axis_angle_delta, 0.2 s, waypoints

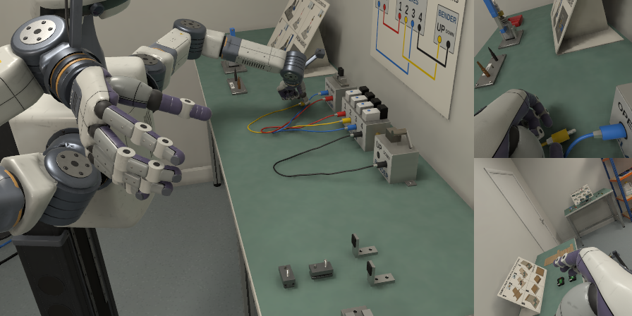R 344 -429 503, 94 -6 -35, -4 -100 7, 96, tips 15 -12 123, 21 106 124, 4 106 125, -13 107 122, -28 104 102. L 428 729 15, 32 19 -93, 51 -86 0, 12, tips 17 -28 106, 17 -67 108, 6 -43 74, -10 -40 66, -22 -40 59. Base. Camera 467 -868 734, -15 85 -50, 99 13 -7

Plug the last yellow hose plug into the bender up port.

right position: 0.0 0.0 0.0
left position: 0.2 0.4 -1.3; rotation: -0.22 0.77 0.59 1.3; gripper: 1.2; thumb: 0.0 0.0 -0.1; index: 0.0 0.0 0.0; middle: 0.0 0.0 -0.1; ring: 0.0 0.0 -0.1; little: 0.0 0.0 0.0
base: 0.0 0.0 0.0
